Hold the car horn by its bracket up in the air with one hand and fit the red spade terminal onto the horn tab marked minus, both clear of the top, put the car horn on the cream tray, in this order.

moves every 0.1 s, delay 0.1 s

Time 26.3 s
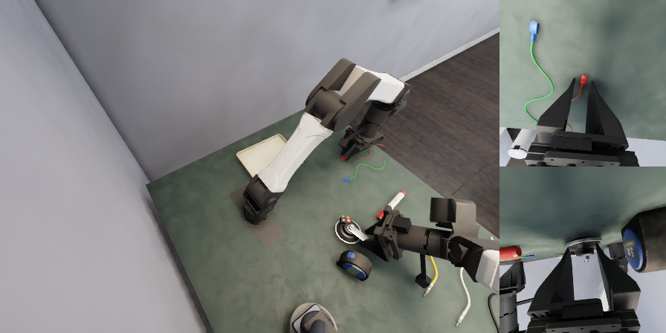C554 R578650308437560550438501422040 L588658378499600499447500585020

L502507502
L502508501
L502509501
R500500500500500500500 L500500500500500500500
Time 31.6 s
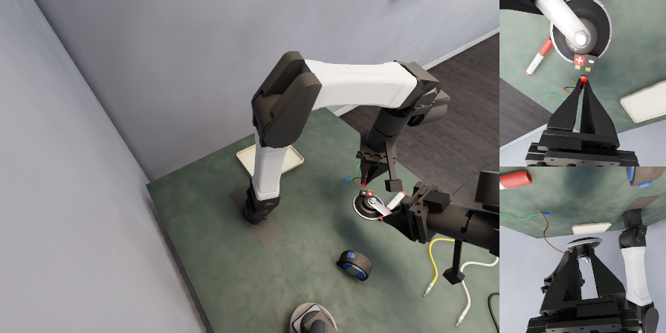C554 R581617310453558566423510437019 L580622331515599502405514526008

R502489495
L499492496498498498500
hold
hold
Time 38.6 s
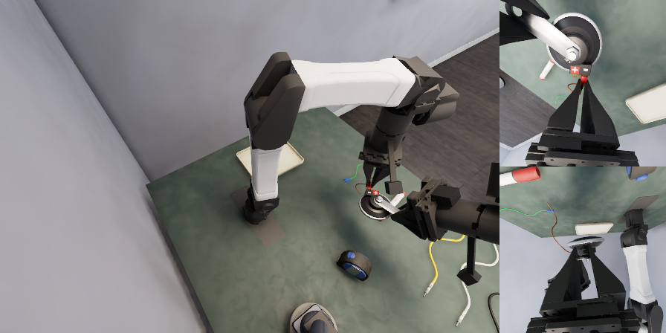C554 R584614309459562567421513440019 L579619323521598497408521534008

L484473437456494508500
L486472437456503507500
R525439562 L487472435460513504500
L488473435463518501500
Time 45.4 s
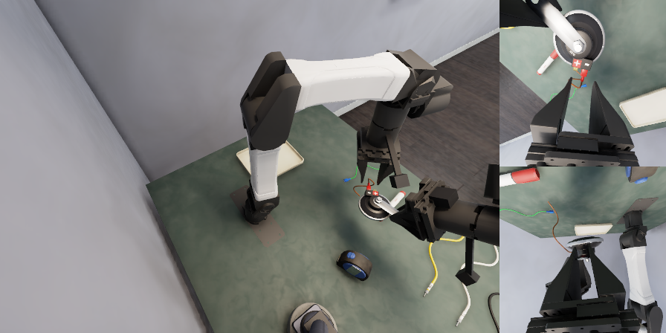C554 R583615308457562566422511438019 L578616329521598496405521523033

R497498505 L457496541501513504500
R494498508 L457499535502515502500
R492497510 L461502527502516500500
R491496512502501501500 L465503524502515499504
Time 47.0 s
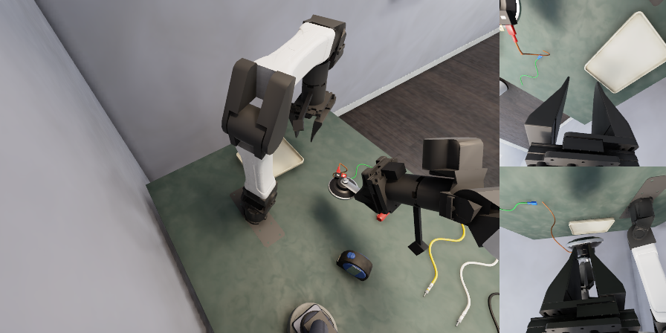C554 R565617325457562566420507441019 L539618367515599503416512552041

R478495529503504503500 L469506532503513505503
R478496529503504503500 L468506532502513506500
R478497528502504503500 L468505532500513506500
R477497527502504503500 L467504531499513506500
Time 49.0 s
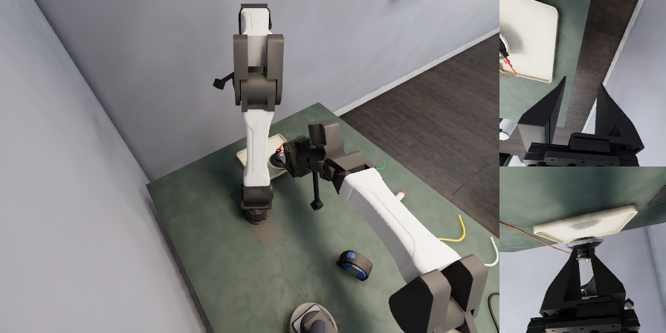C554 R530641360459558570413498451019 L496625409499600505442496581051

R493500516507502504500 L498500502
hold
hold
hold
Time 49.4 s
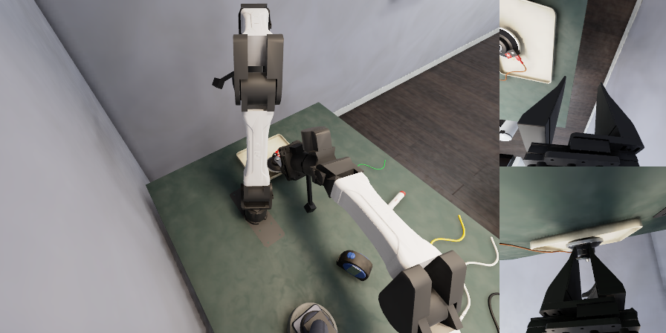C554 R529644362459556572412498452019 L496625409499600505443496582051

hold
R496484510506501503500
R494480513508501505500
R491479518509501505500
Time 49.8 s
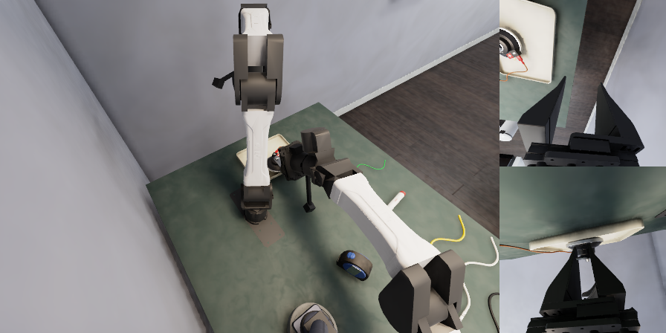C554 R528642363459555573412498452019 L496625409499600505443496582051

R489485519509501505500
R489491519
R492499513504500503500
R495507507
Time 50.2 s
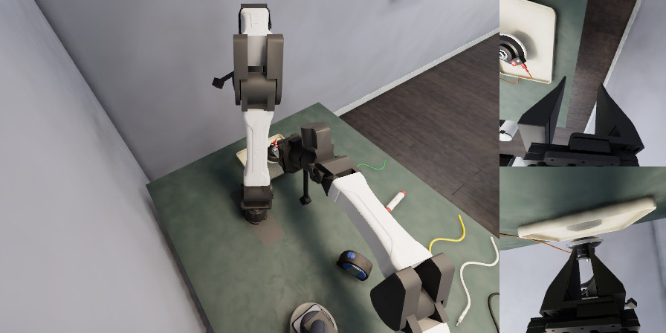C554 R525639369457546577412498452019 L496625409499600505443496582051

R498511502
R498511501
R498509501
R497504502
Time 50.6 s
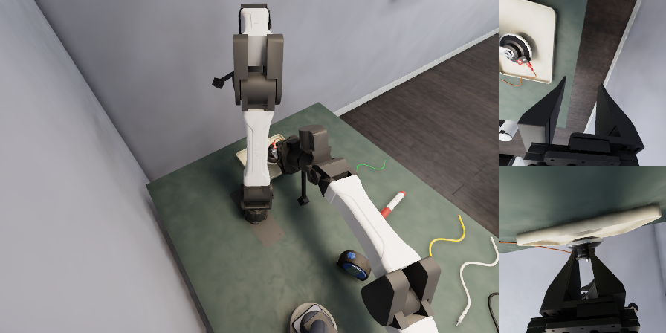C554 R525644369457549576412498452019 L496625409499600505443496582051

hold
R497491505
hold
hold
R498494503502500501500
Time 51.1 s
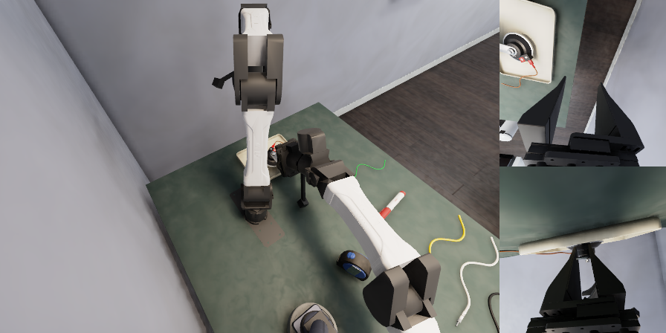C554 R525645368457549576412498452019 L496625409499600505443496582051

R499497501501500501500
R500501500500500500500
R500505499499500500500
R500501499
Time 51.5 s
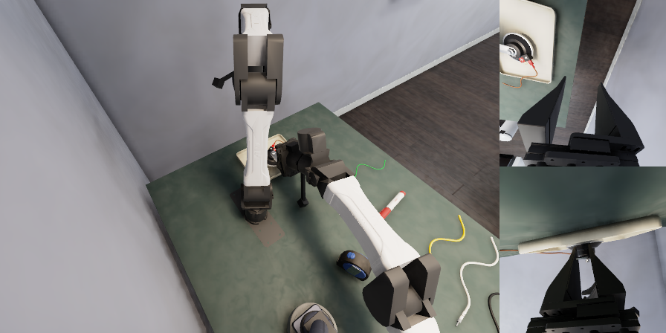C554 R525646368457550576412498452019 L496625409499600505443496582051

hold
hold
R500500499499500500500
hold
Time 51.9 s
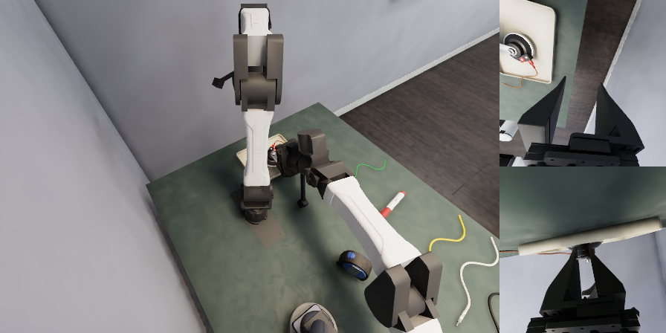C554 R525646368457549576412498452019 L496625409499600505443496582051

hold
R499501500500500500521
hold
R499500501
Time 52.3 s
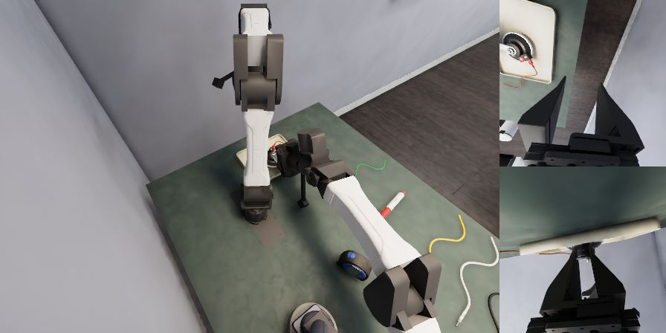C554 R525646368458550575412498452034 L496625409499600505443496582051

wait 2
R500494501
R501489499501501500505
R503480495
R508469490501501501508
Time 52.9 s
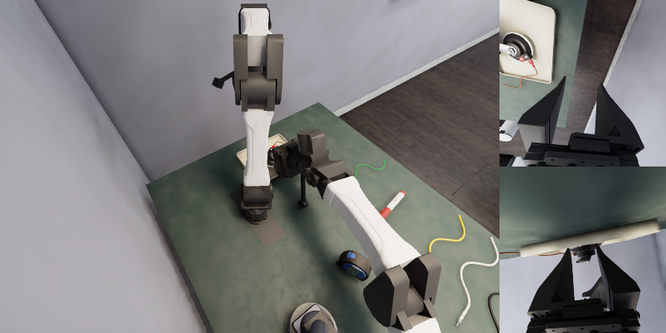C554 R526646367458551575412498452045 L496625409499600505443496582051

R515458484
R521451480
R526450476
R528452476
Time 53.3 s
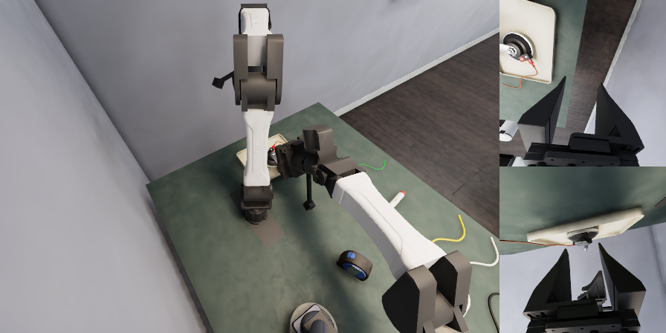C554 R532635360459553574411497454048 L496625409499600505443495582051

R524460479
R517469484503498501503
R509480490
hold
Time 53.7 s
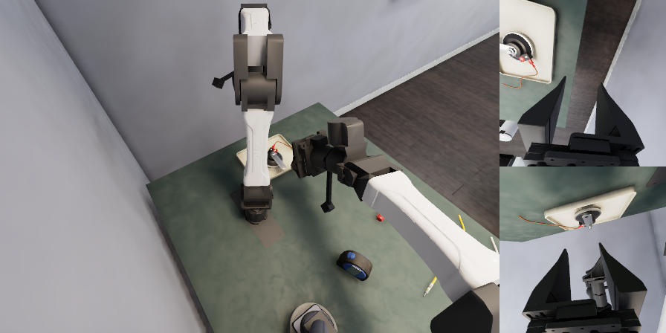C554 R539626355459551576411497454051 L496625409499600505443495582051

hold
hold
R499496500
hold
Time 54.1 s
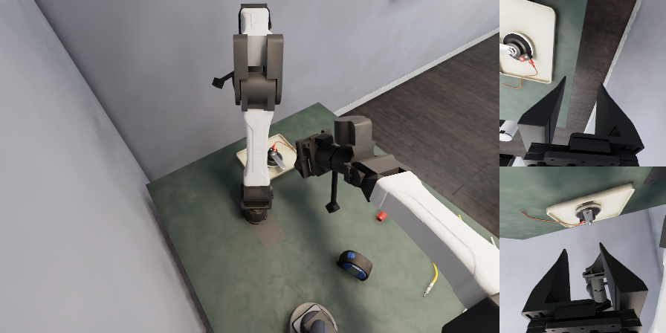C554 R539625354459551575411497454051 L496625409499600505443495582051

hold
hold
hold
hold
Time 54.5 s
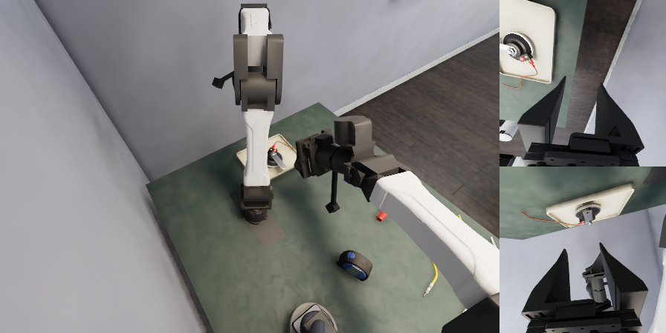C554 R539625354458551575412497454051 L496625409499600505443495582051

hold
hold
hold
hold
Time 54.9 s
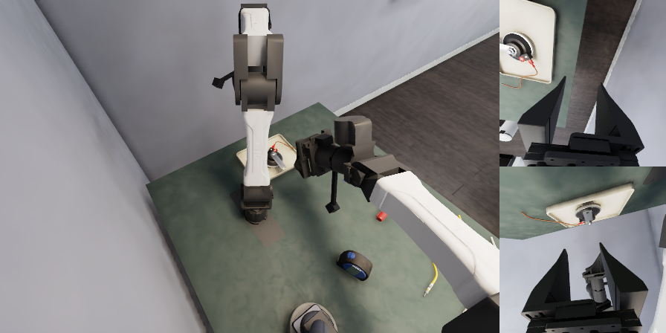C554 R539625354458551575412497454051 L496625409499600505443495582051

done
